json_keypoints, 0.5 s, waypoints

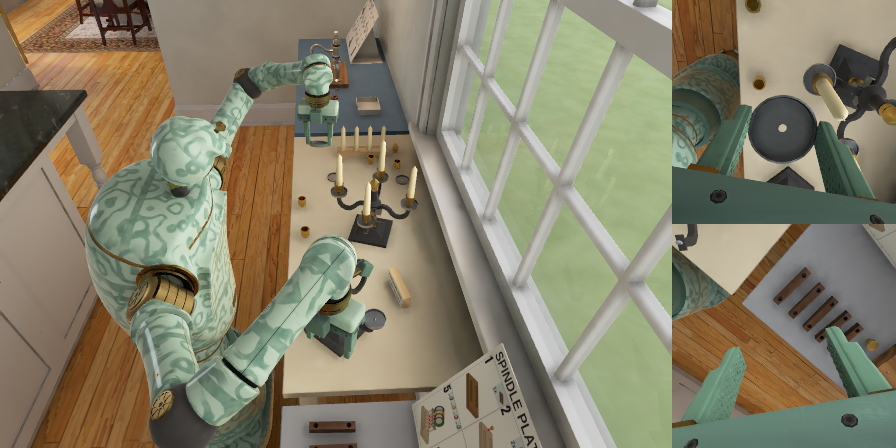R 415 -342 338, -1 0 -100, 83 -56 0, 69. L 412 339 341, 0 0 -100, 98 -18 0, 53. Base. Camera 401 -775 1023, 4 74 -68, 100 -5 0
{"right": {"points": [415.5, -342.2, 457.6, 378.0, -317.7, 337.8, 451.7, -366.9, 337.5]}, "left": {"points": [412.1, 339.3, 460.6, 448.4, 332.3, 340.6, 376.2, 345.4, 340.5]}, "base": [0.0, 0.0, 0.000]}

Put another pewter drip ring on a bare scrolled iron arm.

{"right": {"points": [415.0, -341.4, 458.1, 377.6, -317.0, 338.2, 451.3, -366.2, 337.9]}, "left": {"points": [411.6, 340.2, 460.7, 443.1, 334.0, 340.7, 380.6, 345.3, 340.6]}, "base": [-19.3, -76.1, 0.000]}
